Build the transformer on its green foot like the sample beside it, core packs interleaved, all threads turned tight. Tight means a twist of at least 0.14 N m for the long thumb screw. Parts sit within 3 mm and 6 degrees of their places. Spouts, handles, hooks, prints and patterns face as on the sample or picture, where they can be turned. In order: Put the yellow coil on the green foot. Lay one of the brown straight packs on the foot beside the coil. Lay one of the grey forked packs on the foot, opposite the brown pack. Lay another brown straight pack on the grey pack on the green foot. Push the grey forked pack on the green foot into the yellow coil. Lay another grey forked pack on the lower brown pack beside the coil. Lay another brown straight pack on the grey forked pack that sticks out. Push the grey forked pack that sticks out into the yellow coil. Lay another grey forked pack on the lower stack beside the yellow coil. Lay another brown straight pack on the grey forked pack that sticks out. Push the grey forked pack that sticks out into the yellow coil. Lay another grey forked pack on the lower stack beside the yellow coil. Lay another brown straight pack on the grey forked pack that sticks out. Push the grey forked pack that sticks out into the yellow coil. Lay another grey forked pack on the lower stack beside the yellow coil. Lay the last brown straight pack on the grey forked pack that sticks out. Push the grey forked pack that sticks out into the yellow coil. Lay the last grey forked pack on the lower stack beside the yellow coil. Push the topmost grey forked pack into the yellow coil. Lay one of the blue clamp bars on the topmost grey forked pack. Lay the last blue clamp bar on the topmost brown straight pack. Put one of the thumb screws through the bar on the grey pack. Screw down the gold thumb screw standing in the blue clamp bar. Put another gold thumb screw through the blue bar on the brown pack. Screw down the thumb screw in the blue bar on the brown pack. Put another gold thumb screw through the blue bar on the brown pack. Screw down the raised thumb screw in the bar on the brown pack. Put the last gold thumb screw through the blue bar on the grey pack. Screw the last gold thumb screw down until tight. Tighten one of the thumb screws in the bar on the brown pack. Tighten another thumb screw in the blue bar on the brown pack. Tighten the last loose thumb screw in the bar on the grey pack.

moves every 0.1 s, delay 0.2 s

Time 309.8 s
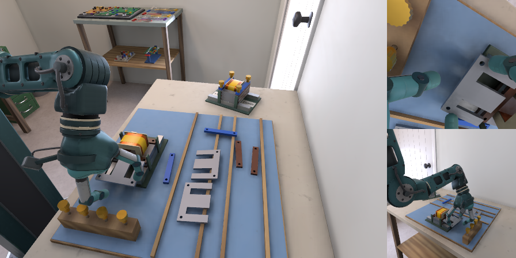C539 R453597326503599513522487597074t500477647i549528652m451528653e392540354

R501500505
R500500504
R498500503
R500499502501498499500
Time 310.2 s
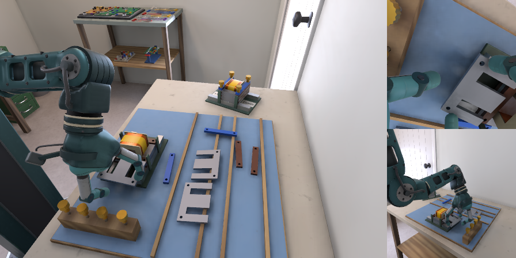C539 R453598327502599511526489596074t500477647i549528652m451528653e392540354

R502499503501496499500
R503498505
R503498506500498500500
R502498506
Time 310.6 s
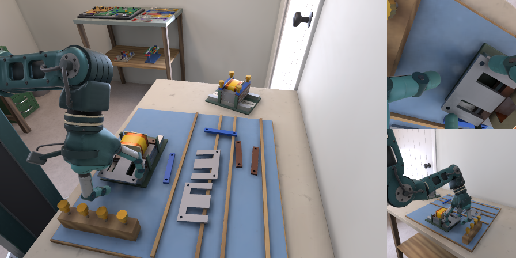C539 R453598328503599512522488597074t500477647i549528652m451528653e391540355

R502498506
R501498506
R501499504
hold
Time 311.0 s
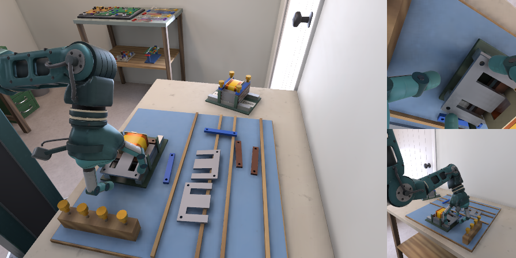C539 R454597331503599511521488597074t500477647i549528652m451528653e392540355

R500499501
hold
hold
hold
hold
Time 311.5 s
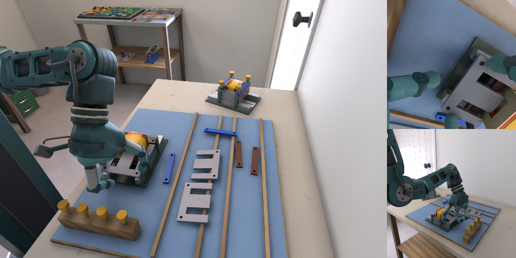C539 R454597332503599511521488597074t500477647i549528652m451528653e392540355

R501499505
R502498510
R502498511
R502498509
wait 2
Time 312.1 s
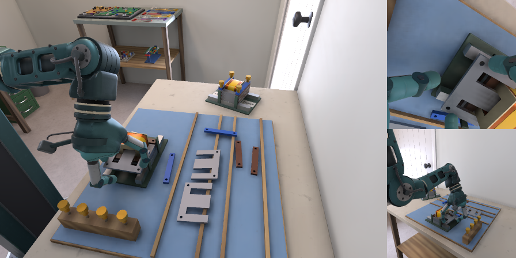C539 R455597335503599511521488597074t500477647i549528652m451528653e392540356

R500500500
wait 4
Rt500497501i469482493m531482493
Rt500484504i482490498m518489498
Rt500469505i498499500m503498500
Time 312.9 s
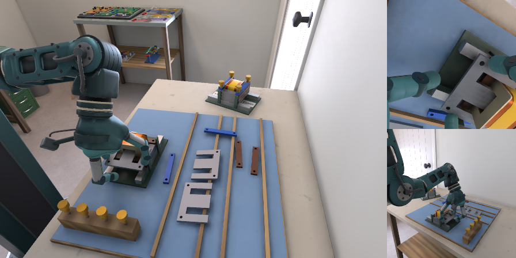C539 R455597336503599511521488597074t500477647i549528652m451528653e392540356

Rt500468504i503502500m497502500
Ri504502500
Rm496502500
Ri503502500
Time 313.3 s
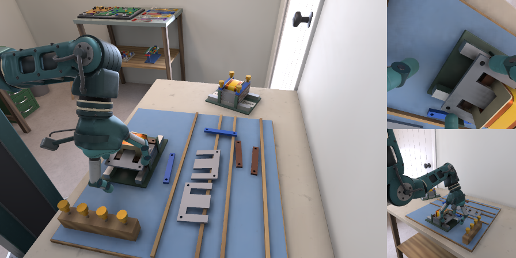C539 R455597336503599512521488597096t500445652i549528652m450529653e392540356

Ri501501500
Rm498501500
Ri499500500
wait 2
R499490498t500498500i501501500m496502499
R500481495
R508475495499496500500t500498500m498501500
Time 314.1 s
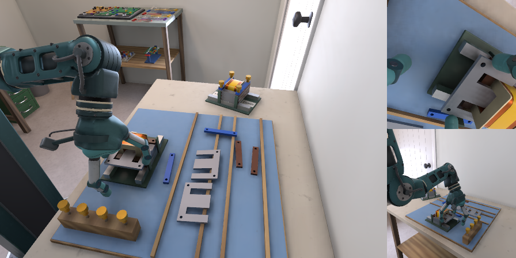C539 R455597336503599512522488597103t500441652i552530652m448530653e392540356

R519475499497490501500
R536476504495482501500m501499500
R549480508494476500500
R556482511494473500500m501499500
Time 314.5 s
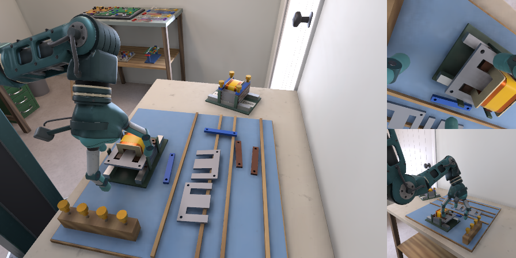C539 R458588335502599510515490598107t500439652i553531652m445532652e395539356

R556484511493472499500
R556484511493472498500
R554485511493472497500
R555485511494472496500
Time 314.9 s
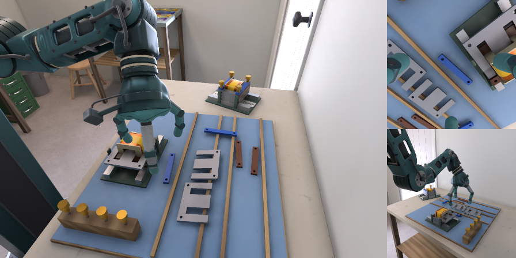C539 R480580338499600501479499598107t500438652i553531652m446531652e411534357

R555486510495472495500
R556486510495472495500
R556487510495471494500
R556487511496471493500
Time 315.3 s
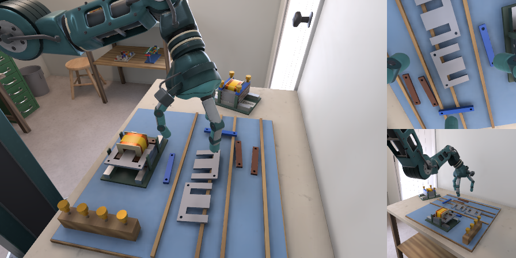C539 R503574342504600493442508581107t500438652i553531652m446531652e425527359

R555488510497472493500
R554488509497473493500
R550489508498474493500
R538493506499481494500
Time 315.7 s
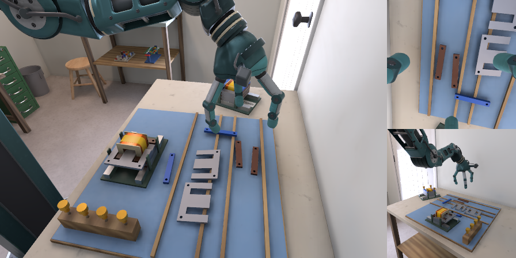C539 R526568346515598490416518551107t500438652i553531652m446531652e436517359

R523497503500488496500
R510500501
hold
R500500500500500499500
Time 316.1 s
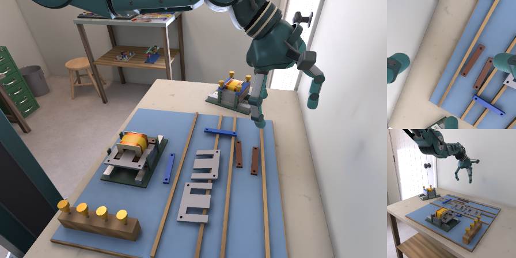C539 R542565349524597493406525525107t500438652i553531652m446531652e446506358

hold
hold
R500504500e500503500
R499510499e500509500
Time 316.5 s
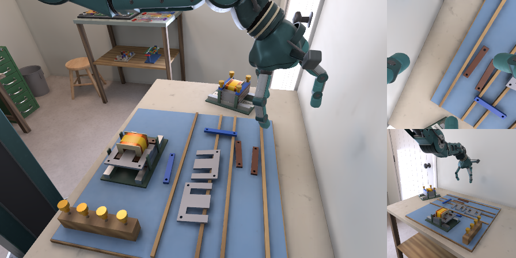C539 R543565349526596493406526523107t500438652i553531652m446531652e447505358

R499517499e500516500
R500523500e501519500
R501526500e502520500
R501525500e501520500
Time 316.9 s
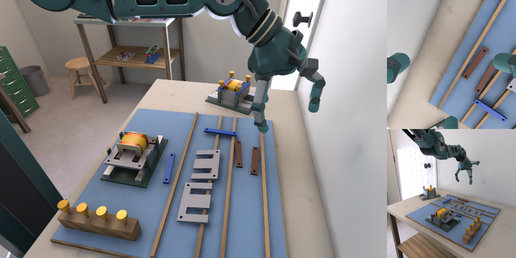C539 R543569349526596493406526524107t500438652i553531652m446531652e447509357

R500521500e500521500
R500520500e500521500
R499520500e500522500
R499521500e500521500
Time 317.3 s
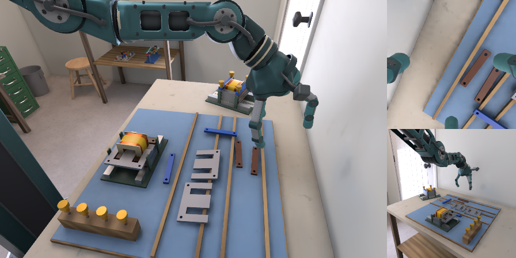C539 R543579349526596493406526524107t500438652i553531652m446531652e447517357

R500519500e500520500
R500519500e500520500
R500519500e500520500
R500520500e500520500
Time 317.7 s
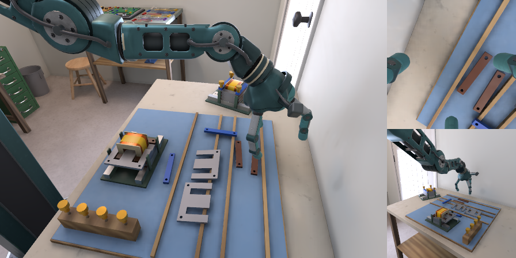C539 R543588349526596493406526524107t500438652i553531652m446531652e447526357

R500520500e501520500
R500519500e500520500
R500515500e500521500
R500509500e499518500
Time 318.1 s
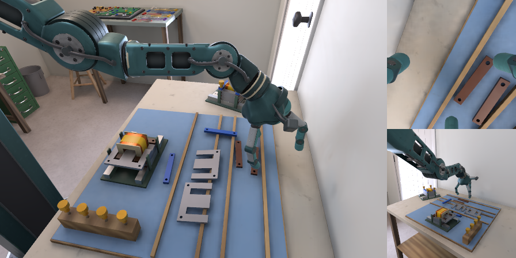C539 R543596349526596493406526524107t500438652i553531652m446531652e447534357

hold
hold
hold
hold
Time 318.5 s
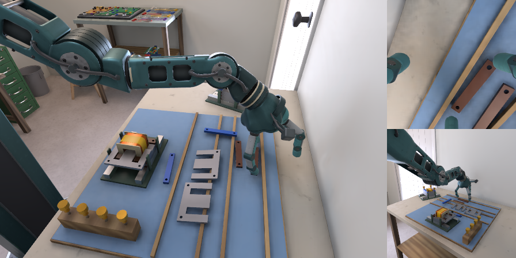C539 R543600349526596493406526524107t500438652i553531652m446531652e446541357

hold
R501505500
R502508500
R502509500
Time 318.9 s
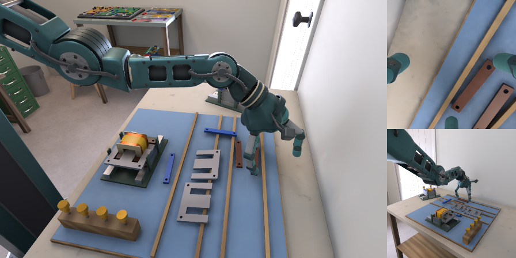C539 R543600349526596493406526524107t500438652i553531652m446531652e447541357

R502507500
R501505500
R501503500t500502500i497498500m503498500
R500502500t500508500i493496500m508495500
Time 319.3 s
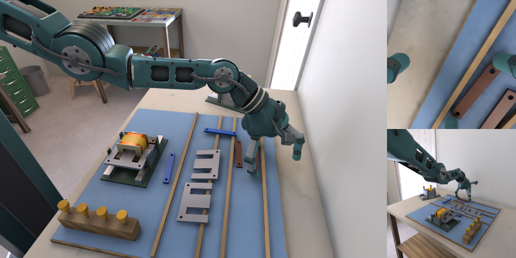C539 R544603349525596493406526524107t500438652i553531652m446531652e448538357

R500502499t500512500i489494500m511494500
R500502499i489494500m511494500
Rt500506500i489494500m501499501
Rt500503500i499500500
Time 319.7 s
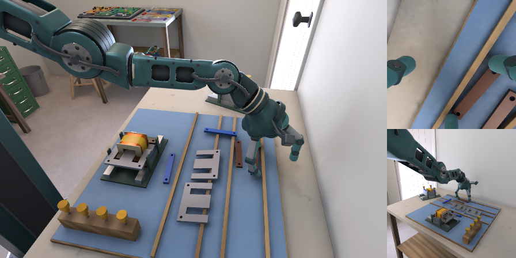C539 R544604349526596494407526524094t500447653i548528652m450529652e449537357

Rt500504500m501500500
Rt500504500m501500500
Rt500501500i498499500m502499500
Rt500506499i489493499m511494500
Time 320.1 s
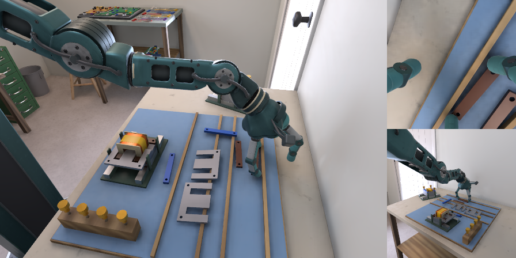C539 R544604349526596494407526524090t500453652i547527652m449529652e449537357

R500502500t500515497i478487497m522487498
R500501500t500523494i467481492m533481494
R500499500t500517495
R500496500m533481493
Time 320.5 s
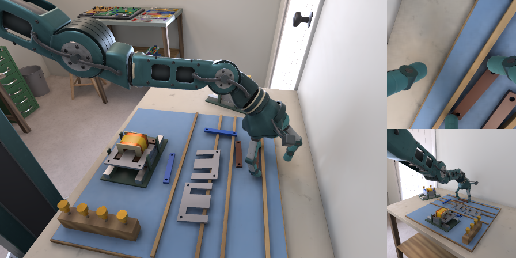C539 R544604349526596494406526524083t500464651i547527652m449529652e449536357

R500493500t500501500
R499490500
R499489500t500499501
R500490500
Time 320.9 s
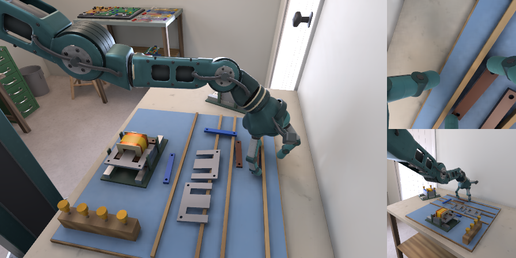C539 R544602349526596493406526524074t500476647i547527653m449529652e448538357

R501493500500499501500
hold
R500499500500500500500
hold
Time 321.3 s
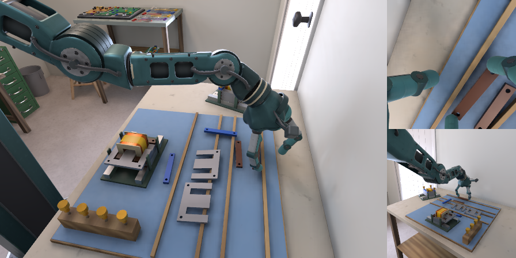C539 R544599349525597494406526523075t500475648i547527653m449529652e448539357

hold
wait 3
R500499500
R500496500e500496500
R500490500e500490500
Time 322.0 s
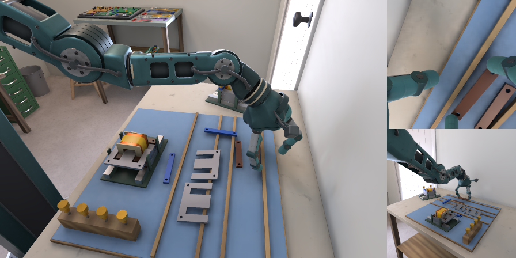C539 R544599349525597493406526523075t500475648i547527653m449529652e448539357

R500484500e500483500
R499478500e500479500
R499473500e500477500
R499471500e500477500
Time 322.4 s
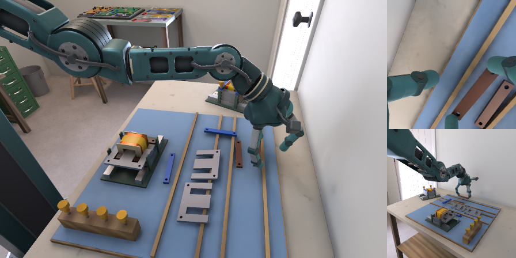C539 R545596349525597493406526523075t500475648i547527653m449529652e448535357

R500473500e500477500
R500476500e500477500
R500478500e501477500
R500478500e501477500
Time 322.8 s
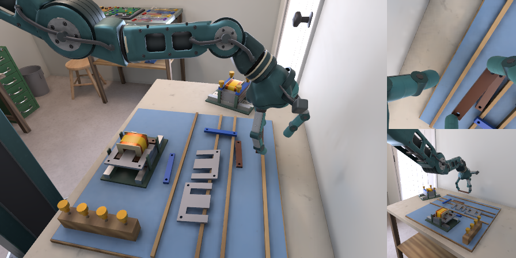C539 R544583349525596493406526523075t500475648i547527653m449529652e447526357

R500478500e500477500
R500476500e500477500
R499476500e500477500
R499477500e500477500
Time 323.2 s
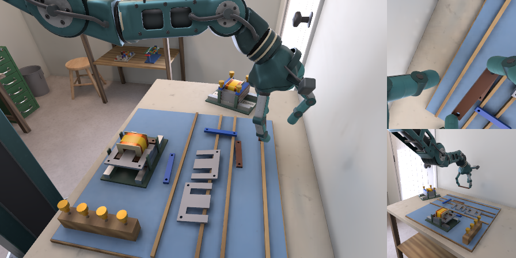C539 R544574349525597493406526523075t500475648i547527653m449529652e447516357

R500477500e501476500
R500478500e501477500
R500478500e501477500
R499480500e501477500
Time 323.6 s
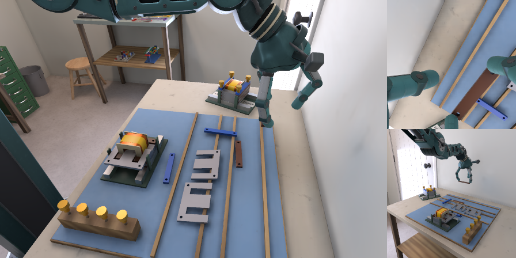C539 R544566349525597493406526523075t500475648i547527653m449529652e447507357

R500484500e501478500
R500492500e501486500
Re501495500
hold
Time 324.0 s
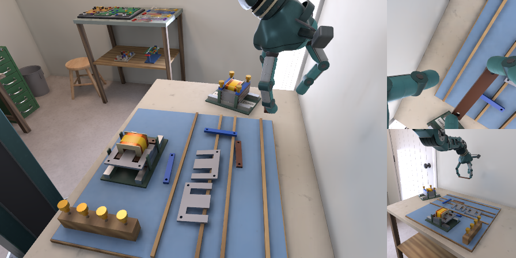C539 R544557349525597493406526523075t500475648i547527653m449529652e448497357

hold
hold
hold
R492500492500504500500
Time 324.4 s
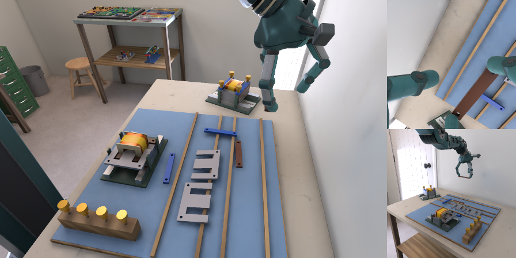C539 R544556349525597493406526523075t500475648i547527653m449529652e448496357

R483504484500509501500
R467511479500517501500
R454515479501524501500
R445519482501528502500
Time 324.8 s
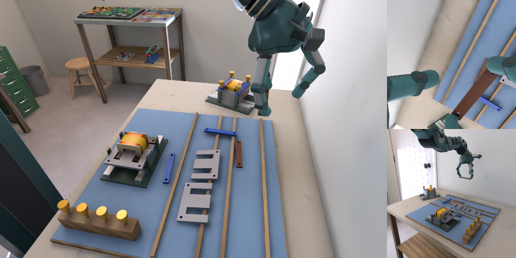C539 R540557345524597492408525531075t500475648i547527653m449529652e445500357

R443518484500530502500
R442519487500530502500
R441520488501530501500
R441521489501530501500
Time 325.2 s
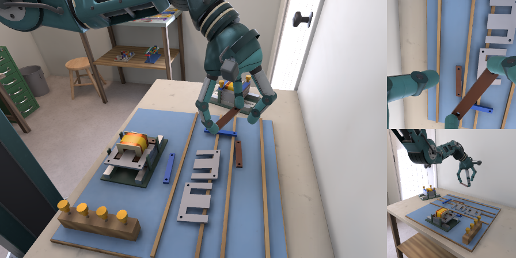C539 R517565337518597484427524564075t500475648i547527653m449529652e430515358

R441522490501530502500
R442522492501529502500
R442522493501529502500
R442523494501529501500
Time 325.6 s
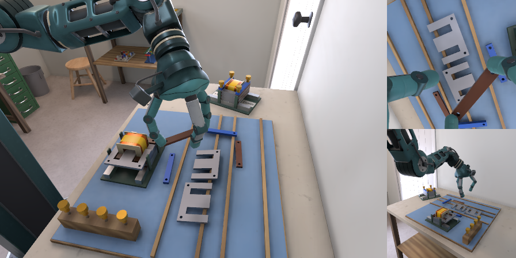C539 R493573333509598481460522589075t500475648i547527653m449529652e416524359

R442523496501529501500
R443525499502528501500
R447525503502525501500
R460522507501518501500
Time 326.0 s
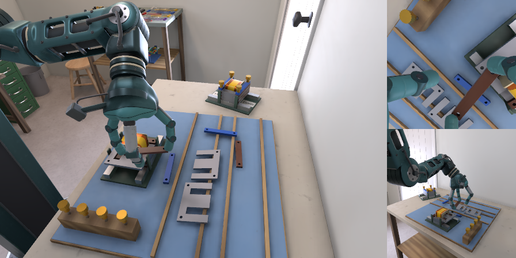C539 R472582331502598480494520598075t500475648i547527653m449529652e403529359

R476517509500511501500
R489509507500505501500
R497503503
hold
